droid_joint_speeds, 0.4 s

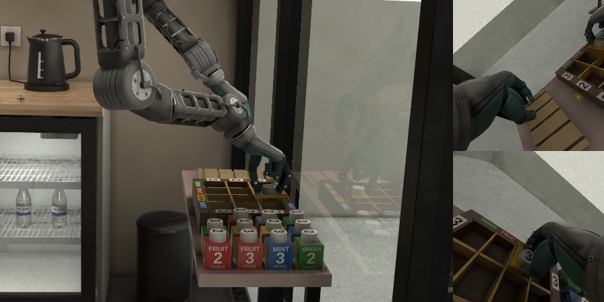R joints 1 12 -49 88 -28 -56 63, 417 -35 81, 7 -1 -100, 100 -1 7, 37, tips 15 20 124, 24 72 126, 7 72 126, -10 41 57. L joints 2 71 -55 119 0 -39 70, 355 290 165, 0 0 -100, -98 18 0, 20, tips 15 -29 124, 24 -64 125, 6 -64 125, -10 -40 66. Torso joints 610. Base. Camera 116 -1829 582, 10 97 -22, 99 -10 4

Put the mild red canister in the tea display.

[-0.03, 0.05, 0.03, 0.27, 0.08, -0.18, -0.13, 0.61, 0.000, 0.000, 0.000, 0.000, 0.000, 0.000, 0.000, 0.000, 0.000, 0.000, -0.002, 0.015, 0.00, 0.00, 0.00, 0.00, 0.00, 0.00, 0.00, 0.79, 0.000, 0.000, 0.000, 0.000, 0.000, 0.000, 0.000, 0.000, 0.000, 0.000, 0.000, 0.000, 0.000, 0.000, 0.000, 0.000]
